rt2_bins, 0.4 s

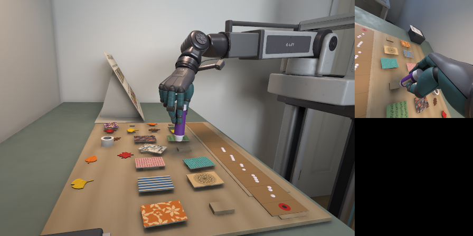R 705 180 960, 4 6 -100, 72 69 7, 18, tips 15 28 122, 23 62 123, 6 60 123, -8 28 64, -17 31 57. Base. Camera 909 666 1100, -36 -90 -26, -93 36 5

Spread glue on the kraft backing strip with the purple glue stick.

0 182 101 128 133 122 76 245 128 128 128 128 128 128 128 128 128 128 128 128 128 128 128 128 128 128
